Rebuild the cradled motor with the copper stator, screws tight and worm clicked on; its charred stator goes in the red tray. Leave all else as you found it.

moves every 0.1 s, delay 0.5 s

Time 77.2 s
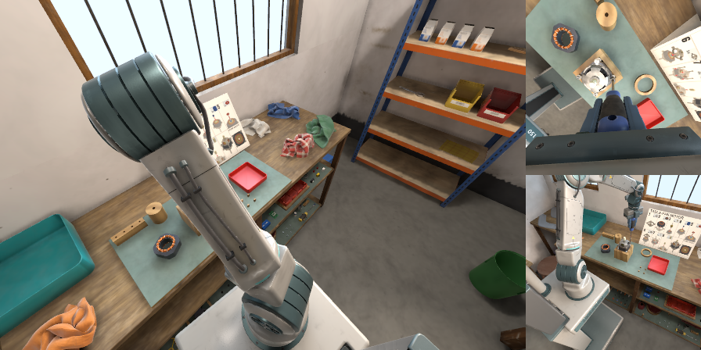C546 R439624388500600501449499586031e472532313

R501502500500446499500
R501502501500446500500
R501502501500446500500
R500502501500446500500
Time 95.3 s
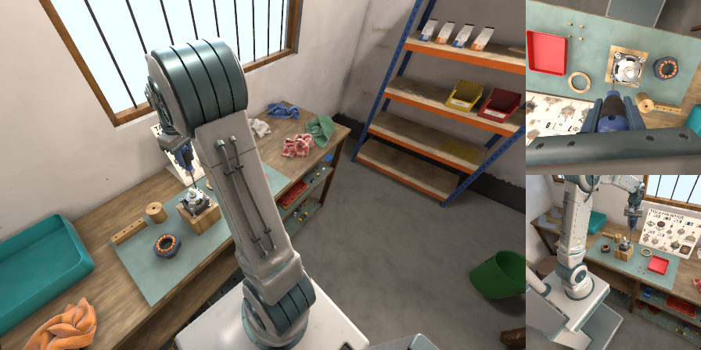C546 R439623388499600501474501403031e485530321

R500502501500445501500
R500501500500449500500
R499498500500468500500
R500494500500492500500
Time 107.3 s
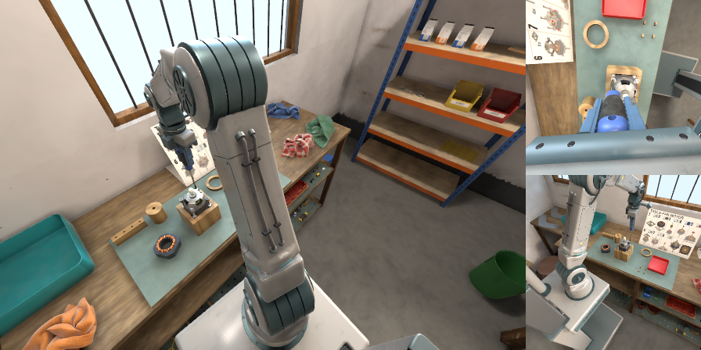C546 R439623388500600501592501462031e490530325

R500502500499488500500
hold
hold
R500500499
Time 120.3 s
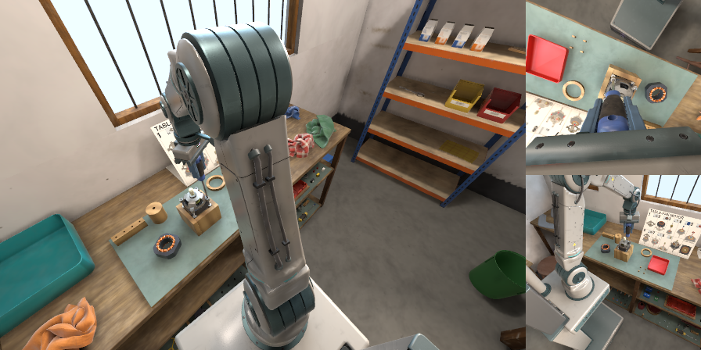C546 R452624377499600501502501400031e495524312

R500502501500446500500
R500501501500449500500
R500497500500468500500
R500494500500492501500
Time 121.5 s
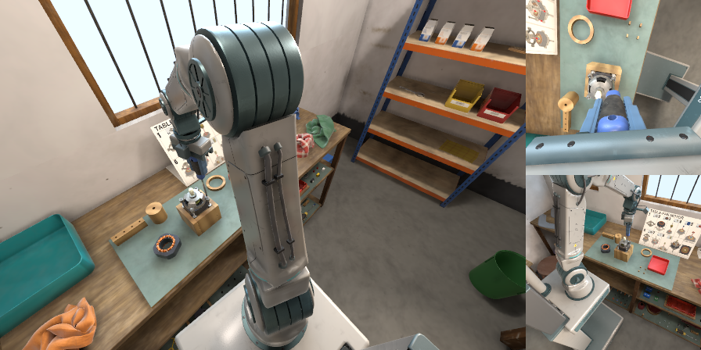C546 R452622377499600501577501436031e497524312

R500499500500552500500
R500500500500553500500
R501500500500553500500
R501500500500553500500
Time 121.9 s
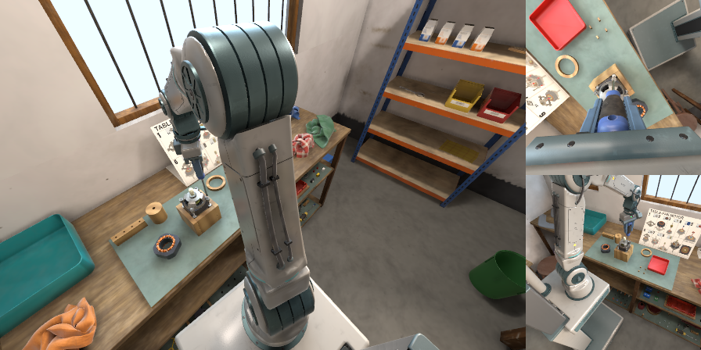C546 R452622377499600501498501400031e496524311

R500499500500553500500
R500500500500553500500
R500500499500553500500
R500500499500553500500
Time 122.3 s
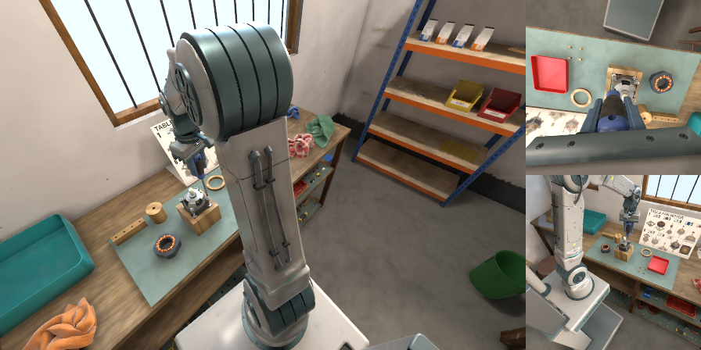C546 R452622377500600501434501425031e495524310

R500499500500553500500
R500500500500553500500
R500500500500553500500
R500500500500553500500
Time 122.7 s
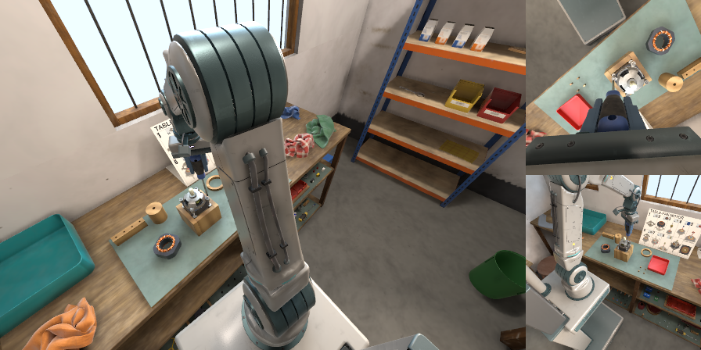C546 R452622377500600501400500495031e494524310

R500499500500553500500
R500499500500553500500
R500500499500553500500
R500501499500549500500
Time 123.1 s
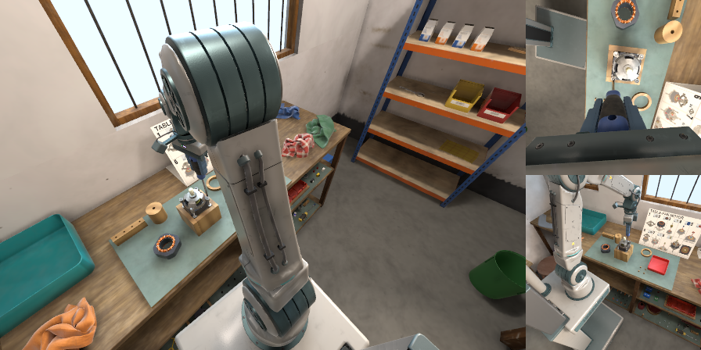C546 R452622377500600501427499568031e492524309

R500504500500530500500
R500507500500511500500
R500505500
hold
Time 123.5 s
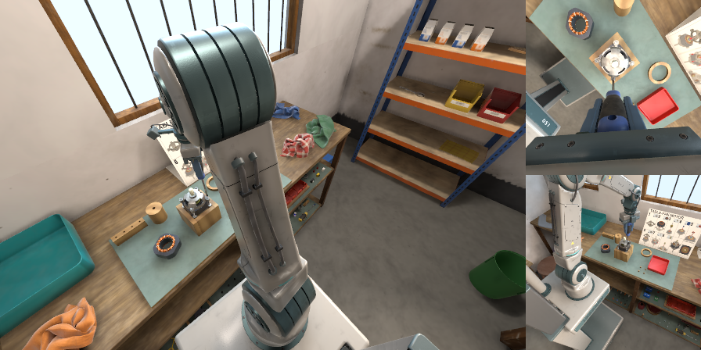C546 R452622376500600500498500600031e491524308

hold
R500502500500477500500
R500502499500455500500
R500502499500447500500
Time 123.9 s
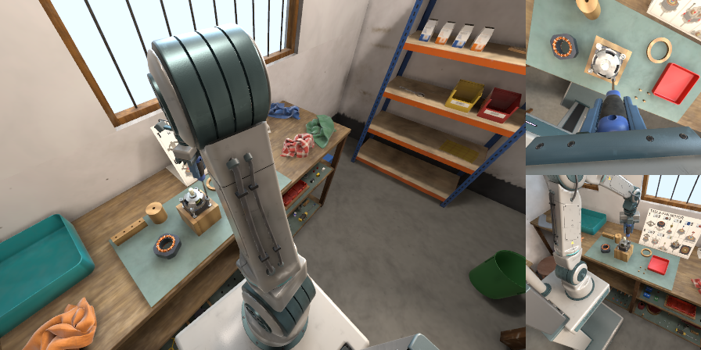C546 R452624377499600501526500597031e490524308

R500502500500446500500
R500502500500446499500
R500502500500446499500
R501502501499446500500
R501502501499446500500
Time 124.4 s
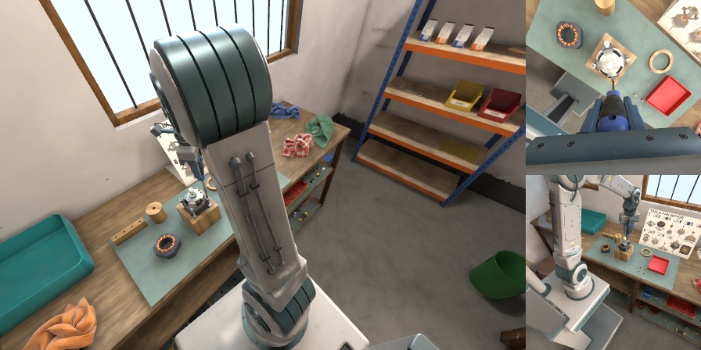C546 R452624376499600501474499597031e491524309

R500502500500446499500
R500502500501446499500
R501502500500446500500
R501502501500446500500
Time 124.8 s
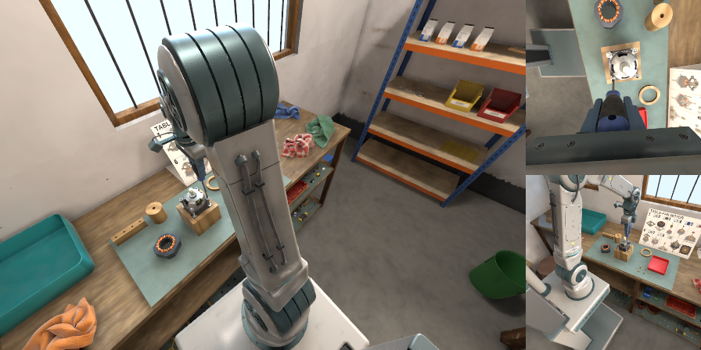C546 R452624376500600501418499557031e492524310

R500502501500445499500
R500502501500445499500
R500502501500446500500
R501502500501446500500
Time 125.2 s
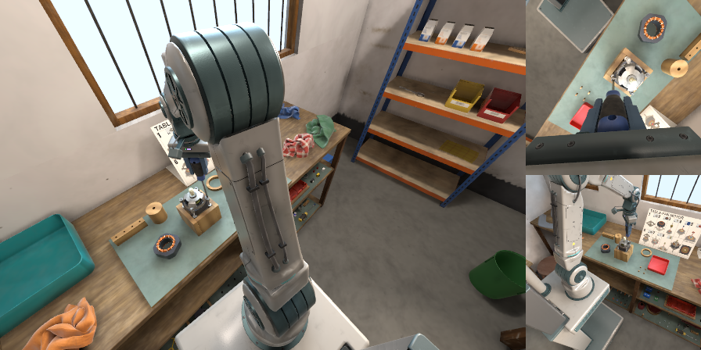C546 R452624377500600501402500481031e494524311

R500502500501446500500
R500502501501446500500
R500502501500446500500
R500502500500446500500
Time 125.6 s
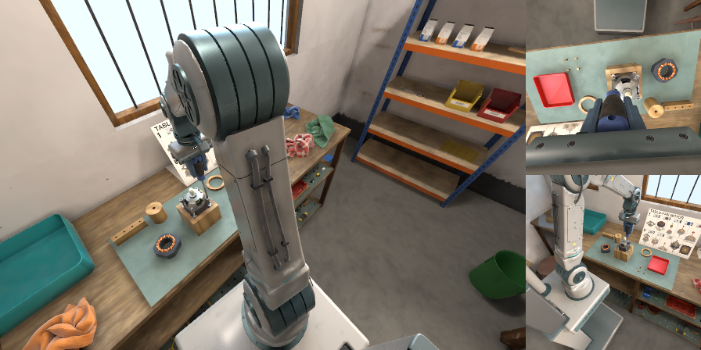C546 R452623377499600500454500411031e495524312

R500502500501446500500
R500502500501446500500
R500502500500446500500
R500501501500449500500
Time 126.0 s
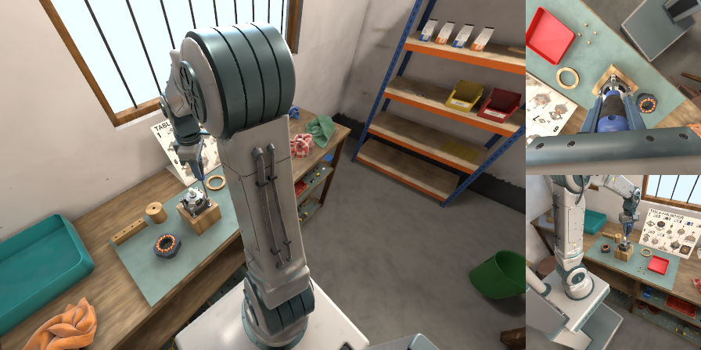C546 R452623377499600501522501402031e496524313

R500497500500468500500
R500494500500492500500
R500494501500519500500
R501498501500541500500
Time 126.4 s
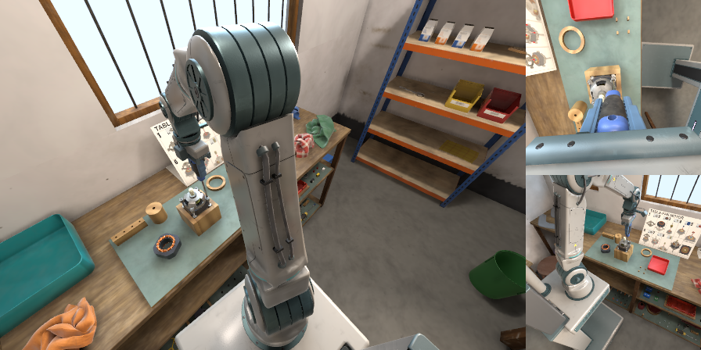C546 R452623376500600501585501448031e498524313

R500500501500551500500
R500500500500553500500
R500499500500553500500
R501499500500553500500
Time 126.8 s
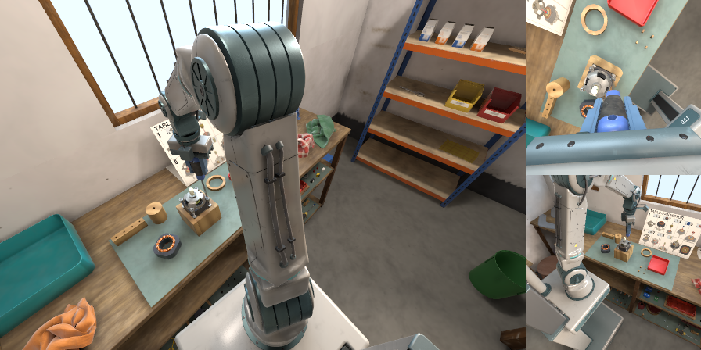C546 R452622376500600501597500477031e498524313

R501500500500553500500
R500500500500553500500
R500500500500553500500
R500500500500553500500
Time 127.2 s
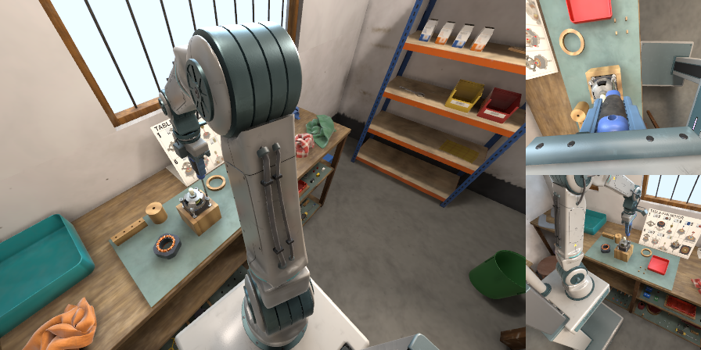C546 R452622377499600501546501411031e497524312

R501500500500552500500
R501499500500552500500
R500499500500553500500
R500500500500553500500
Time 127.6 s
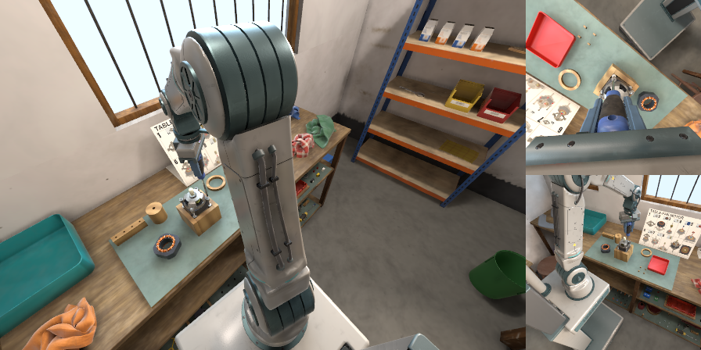C546 R452622377499600501478501402031e496524311

R500500500500553500500
R500500500500553500500
R500500500500553500500
R500500500500553500500
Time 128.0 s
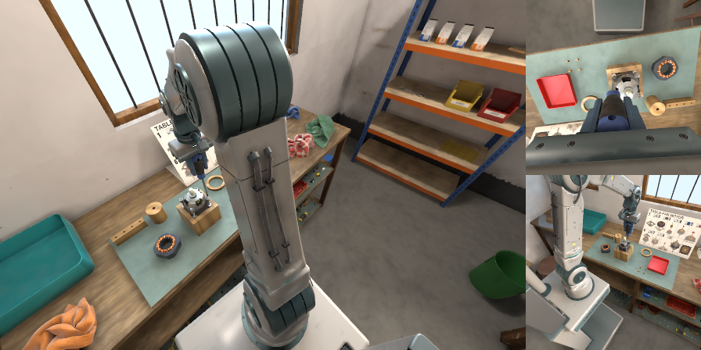C546 R452622377500600501415500447031e495524310

R500500499500553500500
R500499499500553500500
R500499499500553500500
R500500500500553500500
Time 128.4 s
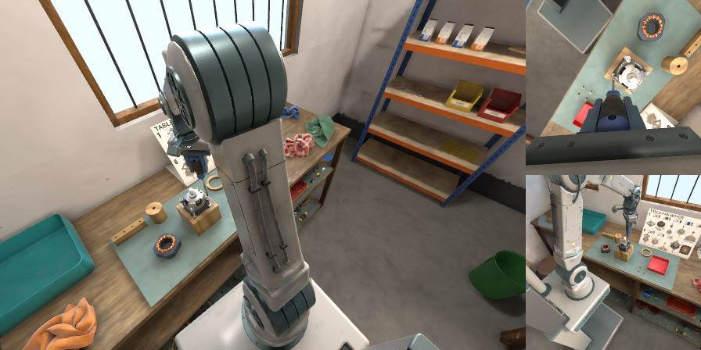C546 R452622377500600501403500524031e493524309

R500500500500553500500
R500500500500549500500
R500504500500531500500
R500507500
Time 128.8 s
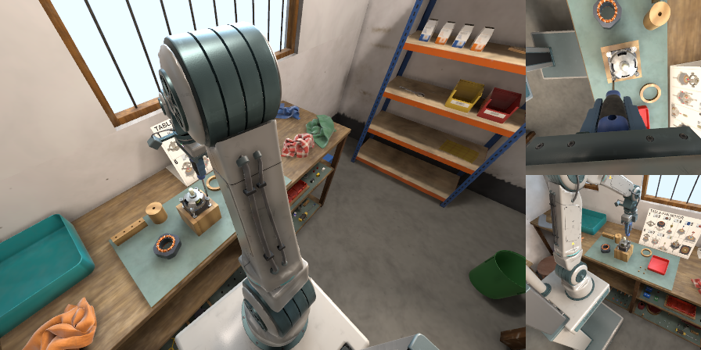C546 R452622376500600501450499587031e492524308

R500506500
hold
R501502500500500500500
hold
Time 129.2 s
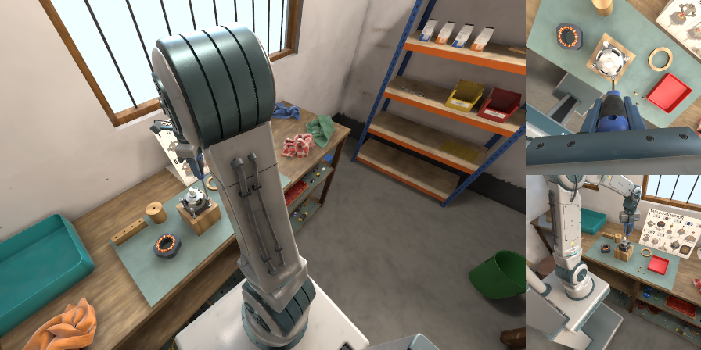C546 R452622376500600500521500598031e490524308

R500502500500496500500
R500502500500477500500
R500502499500457500500
R500502500500448500500
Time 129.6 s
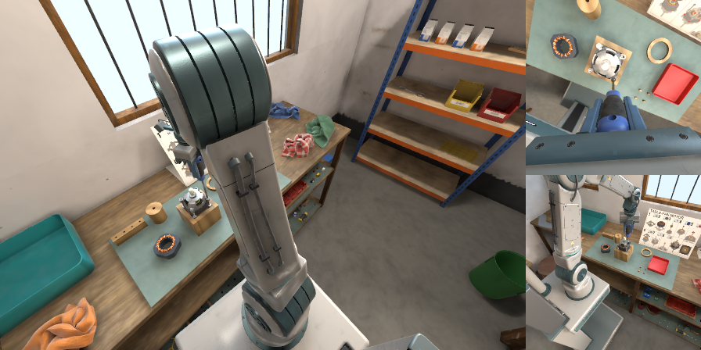C546 R452624377499600501525500597031e490524308

R500502500500447499500
R500502500500446499500
R500502500500446500500
R501502500499446500500
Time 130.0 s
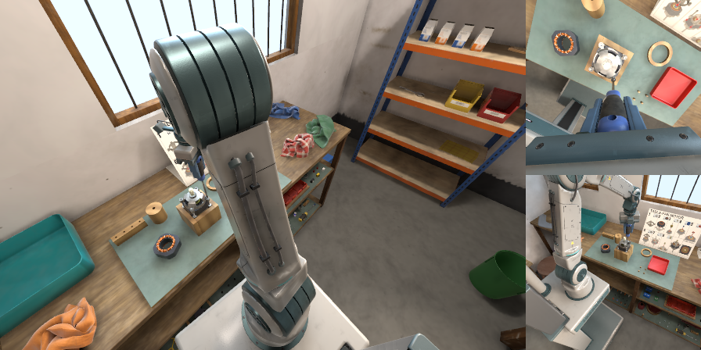C546 R452623377499600501502499600031e491524309

R500502500500446499500
R500502500500446499500
R500502501500446499500
R501502501500446499500
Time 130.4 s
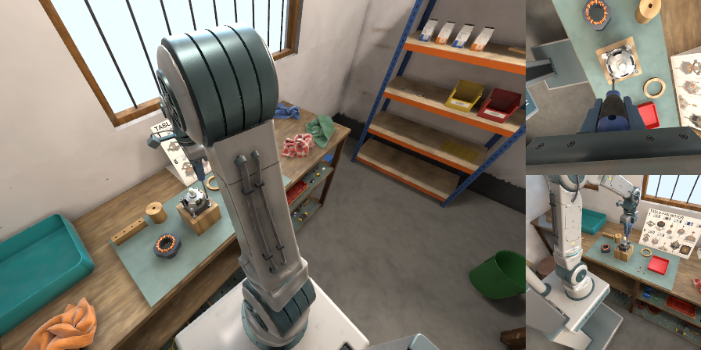C546 R452623376499600501424499565031e492524309

R501502501500445500500
R501502500500445500500
R500502500500446499500
R499502500501446499500
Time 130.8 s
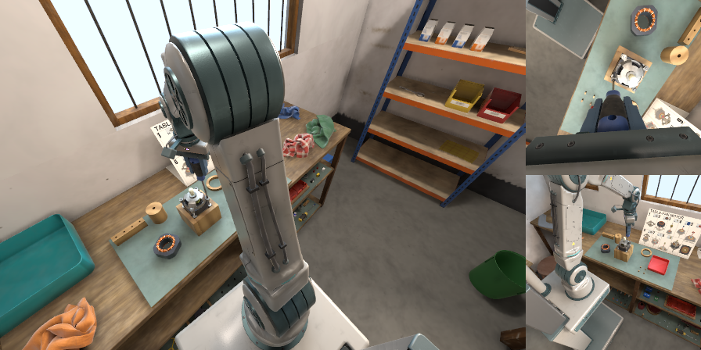C546 R452623377499600501400499501031e493524310

R500502500500446499500
R500502501500446500500
R500502501500446500500
R500502500501446500500
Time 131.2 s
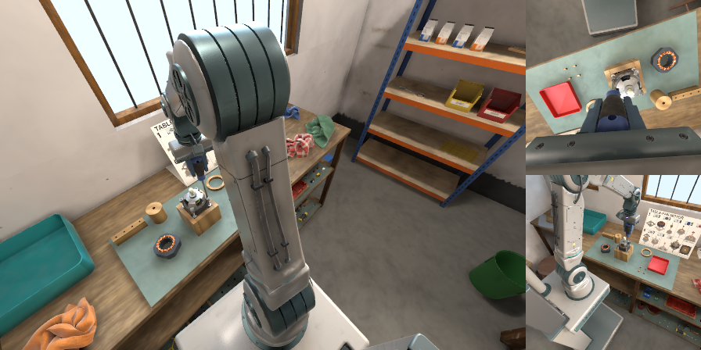C546 R452623377499600501430500428031e495524311

R500502500501446500500
R500502500500446500500
R500502501500446500500
R500502500500446500500
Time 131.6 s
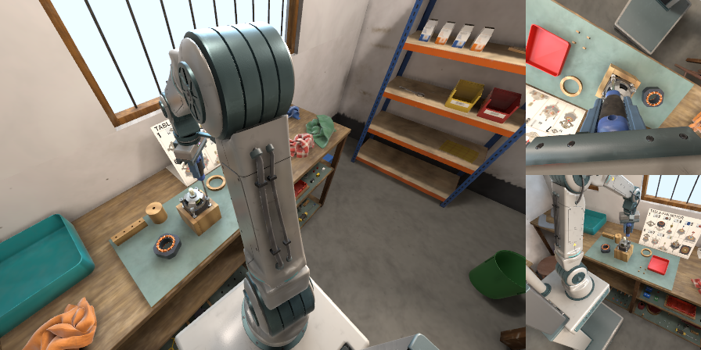C546 R452623377499600501502501400031e496524312

R500501500500449500500
R500497500500468500500
R500494500500491500500
R500494500500519500500
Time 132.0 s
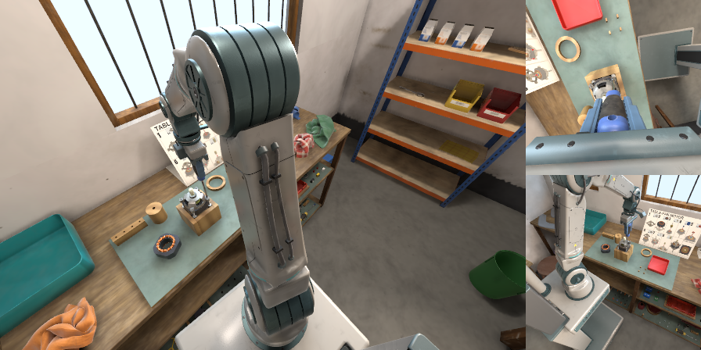C546 R452623376500600501573501432031e497524313

R501497501500542500500
R501500501500551500500
R500500501500552500500
R500500500500553500500
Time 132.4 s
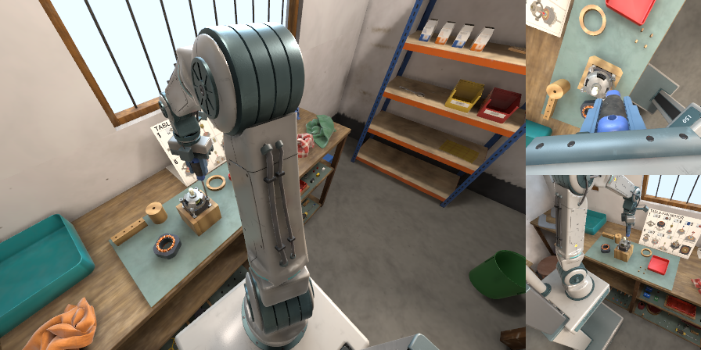C546 R452623376500600501598500482031e499524313

R500500500500553500500
R500500500500553500500
R500499500500553500500
R500499500500553500500
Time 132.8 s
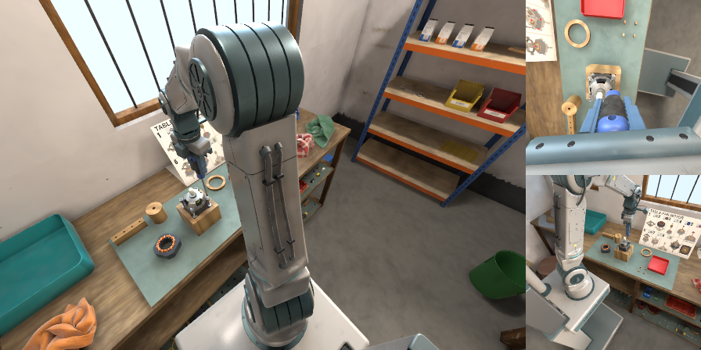C546 R452622377499600501571501430031e497524312

R501500500500553500500
R501500500500553500500
R500500500500553500500
R500500500500553500500
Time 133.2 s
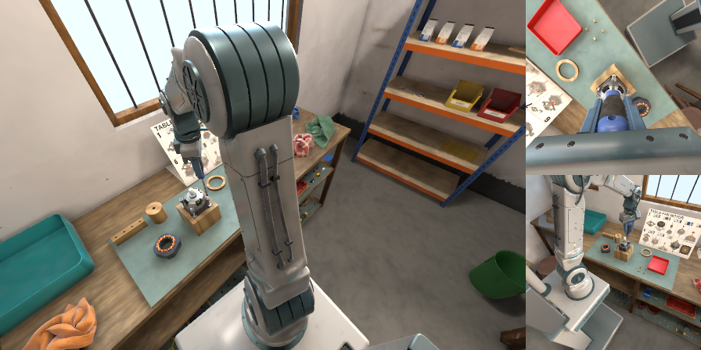C546 R452622377499600501489501401031e496524311

R500500500500553500500
R500500500500553500500
R500499500500552500500
R501499500500552500500
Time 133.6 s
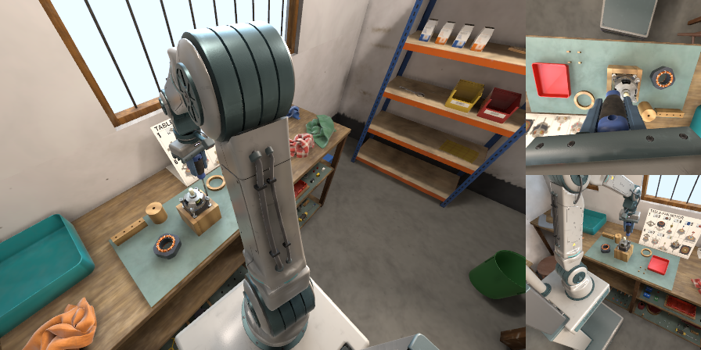C546 R452622377499600501427501431031e495524310

R501500499500553500500
R500500499500553500500e500500501
R500500500500553500500
R500500500500553500500
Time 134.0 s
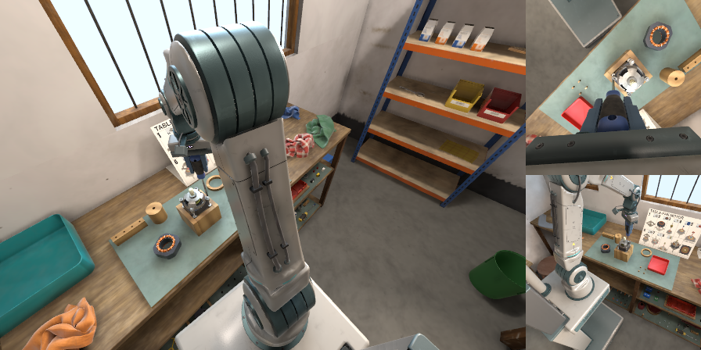C546 R452622377500600501400500504031e494524309

R500500499500553500500
R499499499500553500500
R500500500500549500500
R500504500500531500500
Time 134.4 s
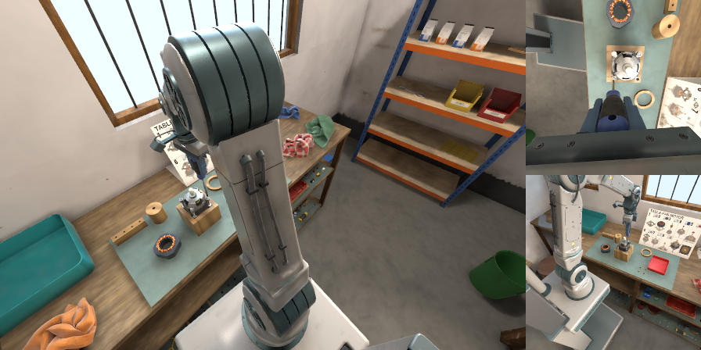C546 R452622377500600501433499574031e493524309

R500507500
R500505500
R501503500500500500500
hold
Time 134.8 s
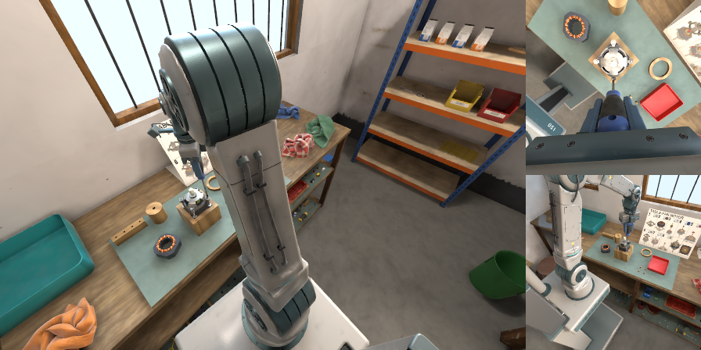C546 R452622376500600500515500599031e492524309

hold
R500502500500477499500
R500502500500455499500
R500502500500447500500
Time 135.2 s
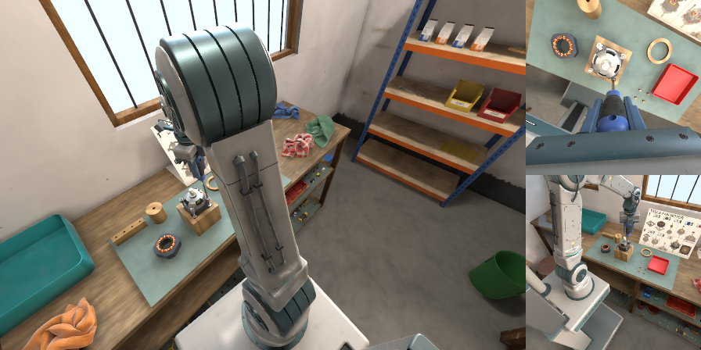C546 R452623376499600501524500597031e491524309

R500502500500446500500
R500502500500446500500
R500502500500446499500
R500502500500446499500
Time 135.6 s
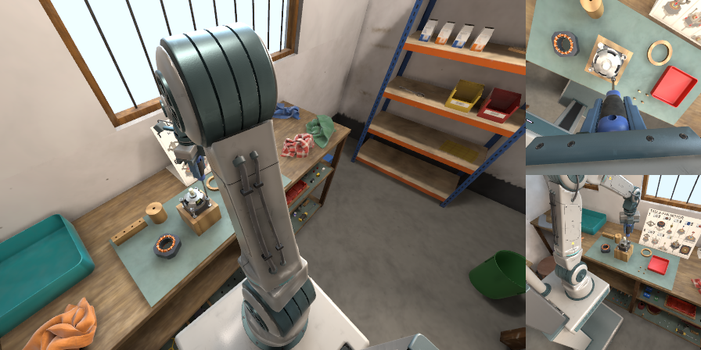C546 R452623376500600501502499600031e492524309

R501502501499446500500
R501502501499445500500
R500502500500445499500
R500502500501446499500
